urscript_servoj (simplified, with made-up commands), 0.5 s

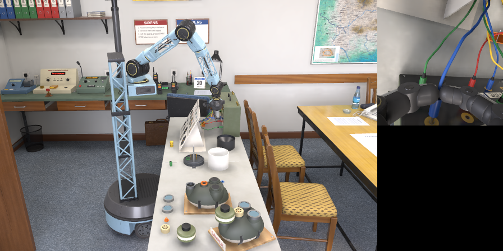R joints 45 51 21 112 7 24 -123, 612 -188 156, 9 33 -94, 6 94 34, 0, tips 0 -14 159, 30 113 166, 0 9 161, -30 114 166. Torso joints 700. Camera -158 -2461 1024, 22 90 -36, 97 -24 -2
servoj([0.7883, 0.8951, 0.3720, 1.9542, 0.1254, 0.4263, -2.1486])
rq_move(255)
set_thumb([0.000, -0.014, 0.159])
set_index([0.030, 0.113, 0.166])
set_middle([0.000, 0.009, 0.161])
set_ring([-0.030, 0.114, 0.166])
set_torso([0.700])

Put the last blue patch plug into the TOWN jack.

servoj([0.7691, 0.9137, 0.3672, 1.8985, 0.1220, 0.4585, -2.1334])
rq_move(254)
set_thumb([0.000, -0.006, 0.155])
set_index([0.030, 0.111, 0.167])
set_middle([0.000, -0.002, 0.155])
set_ring([-0.030, 0.112, 0.166])
